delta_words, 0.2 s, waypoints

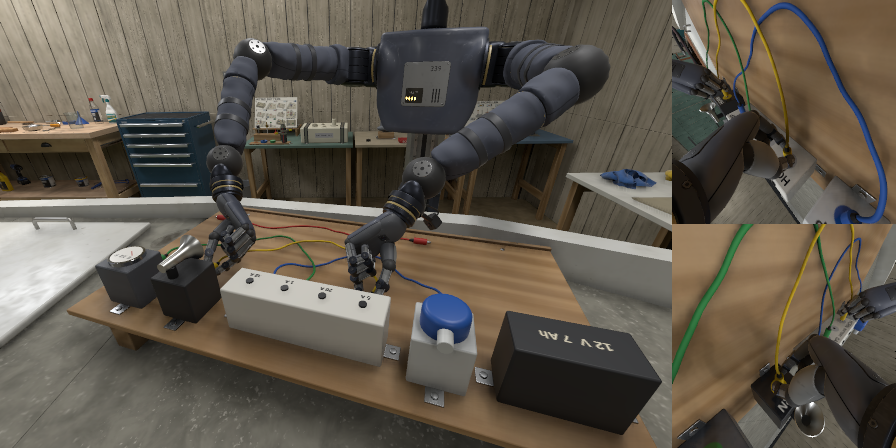R -236 332 474, -43 51 -74, 88 42 -22, 4, tips 16 32 124, 16 56 126, 7 45 63, -10 43 56, -21 42 51. L 51 330 380, -10 50 -86, 84 -42 -34, 1, tips 16 -37 124, 15 -61 125, 6 -45 63, -10 -43 56, -22 -42 51. Camera 374, -1 46 89, 100 2 0

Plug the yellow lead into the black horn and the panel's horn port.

R left 2 near 4 tipaway 0 close 4t501520493i503481493m500500500r499500500l500499501 L left 2 near 4 tipaway 0 close 1t501482493i503518493m500500500r500500500l500500500
